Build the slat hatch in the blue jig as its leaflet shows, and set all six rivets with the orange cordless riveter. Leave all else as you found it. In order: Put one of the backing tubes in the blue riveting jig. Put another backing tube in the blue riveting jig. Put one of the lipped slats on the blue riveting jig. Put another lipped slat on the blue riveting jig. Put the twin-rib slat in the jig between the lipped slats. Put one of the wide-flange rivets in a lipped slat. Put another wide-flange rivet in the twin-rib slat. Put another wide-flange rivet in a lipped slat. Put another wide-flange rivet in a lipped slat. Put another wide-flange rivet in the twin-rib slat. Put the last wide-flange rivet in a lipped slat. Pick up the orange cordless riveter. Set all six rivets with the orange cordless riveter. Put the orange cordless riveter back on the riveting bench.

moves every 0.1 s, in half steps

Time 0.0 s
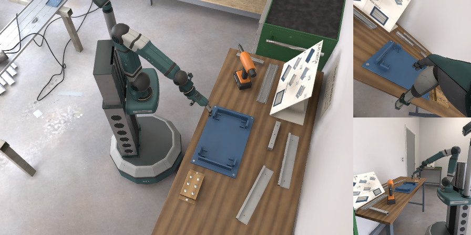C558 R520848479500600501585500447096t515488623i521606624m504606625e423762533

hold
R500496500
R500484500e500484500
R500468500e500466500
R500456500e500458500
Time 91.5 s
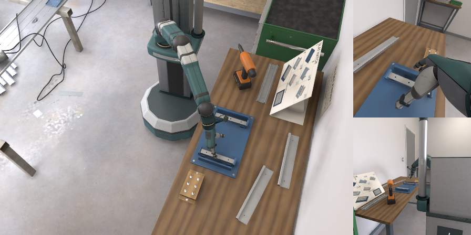C558 R540857423551586504461527412071t515488623i516606623m506543574e494782529

B571500496
B572499495
B572499495
B571500497
B571500498
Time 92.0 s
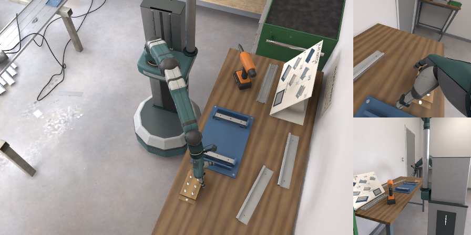C558 R526857388551586503460527413071t515488623i516606623m506543574e480782491

B569500496
B567500496
B564500496
B560500496
B556499496
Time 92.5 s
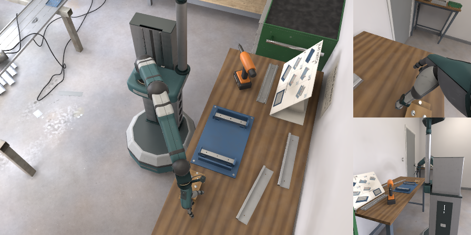C558 R510857350551586502458527413071t515488623i516606623m506543574e467782457

B552499496
B547500499
B542500500
B536500498
B529500498
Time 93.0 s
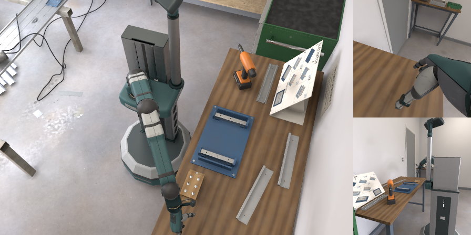C558 R500857326551586502457527414071t515488623i516606623m506543574e458782434

B523500499
B516500499
B509500499
hold
hold
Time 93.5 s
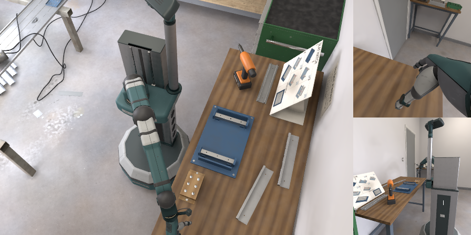C558 R496857318551586502457527414071t515488623i516606623m506543574e455782426

hold
hold
hold
hold
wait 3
R524502509499490504500t500512501i499488502
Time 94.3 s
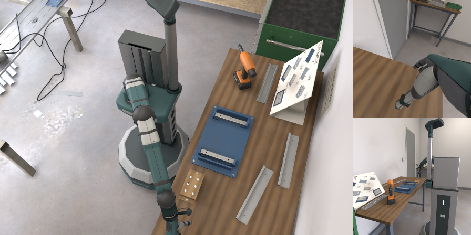C558 R497857319551586502458527413071t515488623i516606624m506543574e455782426

R553502520496478507500t500517502i499481502
R577504529493466513500t500516501
R592506537492460514500t500513500i500488500
R597506542492458514500t500511500i500489500
R599506547491456516500t500513500i500488500
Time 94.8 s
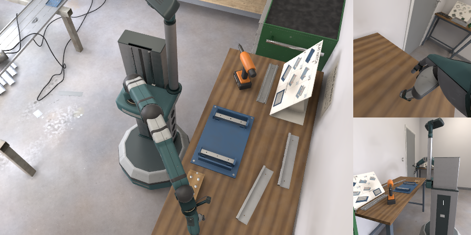C558 R519859329537592511488517402037t515511624i515582625m506543574e463783429

R598506551489456514500t500512500i500488500
R596506552489458514500t500510500i500495500
R596504555489456514500t500502500i500495500
R594504558489456514500t500502500
R592504562488458513500i501496499
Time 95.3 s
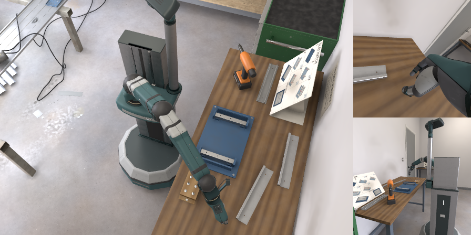C558 R544861343518597513527508404022t515520625i515572626m506543574e475785434

R591506564488456513500t501509498i501489498m500500498
R588506567488456513500t500503499i500496499m500501500
R588506570486456512500t501508499i501493499m500500498
R586504572485456513500t500497501i499506501m500500501
R581504574485456513500m500500501
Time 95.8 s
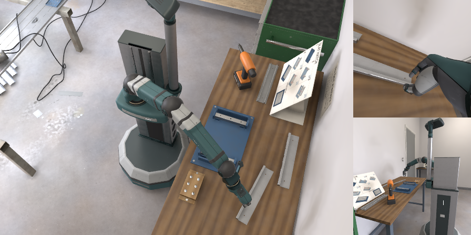C558 R566862361502600504564502423014t515526624i516567625m506543573e485786441

R579504574485458510500i499506501
R571504570485460510500
R554502556489470509500
R537502540493480504500
R525500526496488502500
